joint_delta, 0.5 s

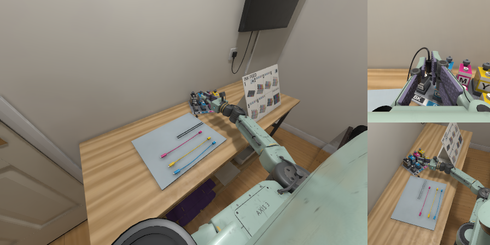R joints 100 86 -96 75 9 30 -103, 750 -523 134, 100 7 0, 7 -100 0, 11. Torso joints 587. Base. Head -32 41. Camera 228 -44 525, 64 -39 -66, -52 -85 0

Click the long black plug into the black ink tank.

R354485514343501507492496 T501 B500500500
